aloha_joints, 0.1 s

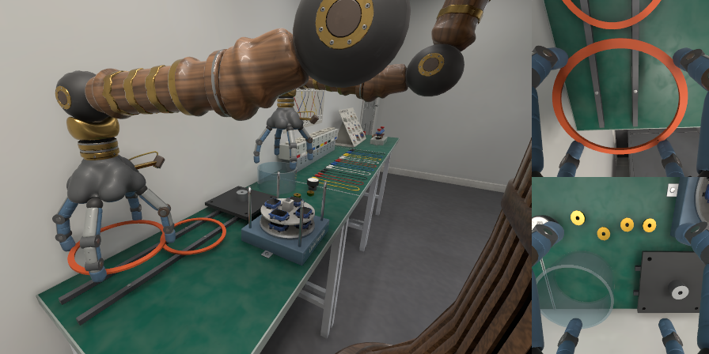R joints -65 12 73 93 -11 -97 -55, 570 -213 970, -2 2 -100, 70 72 0, 185, tips 0 -103 179, 101 0 179, 0 102 179, -101 0 179. L joints 8 15 5 71 -1 -85 30, 641 353 908, 1 0 -100, -74 -68 0, 175, tips 0 98 180, 97 1 179, -1 -97 179, -97 1 179. Torso joints 707. Camera 155 545 1205, 51 -79 -34, -84 -55 1
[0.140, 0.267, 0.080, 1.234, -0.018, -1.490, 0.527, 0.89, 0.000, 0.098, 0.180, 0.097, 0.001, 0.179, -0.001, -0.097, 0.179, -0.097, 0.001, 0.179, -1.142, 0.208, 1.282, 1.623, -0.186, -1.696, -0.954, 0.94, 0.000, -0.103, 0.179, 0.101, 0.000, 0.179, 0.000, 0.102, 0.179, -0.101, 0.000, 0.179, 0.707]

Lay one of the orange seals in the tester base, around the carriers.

[0.104, 0.212, 0.059, 1.369, -0.013, -1.580, 0.541, 0.82, 0.000, 0.089, 0.181, 0.080, 0.000, 0.182, 0.000, -0.082, 0.182, -0.081, 0.000, 0.182, -1.005, 0.352, 1.346, 1.514, -0.345, -1.594, -1.132, 0.94, 0.000, -0.102, 0.179, 0.100, 0.000, 0.179, 0.000, 0.102, 0.179, -0.100, 0.000, 0.179, 0.706]
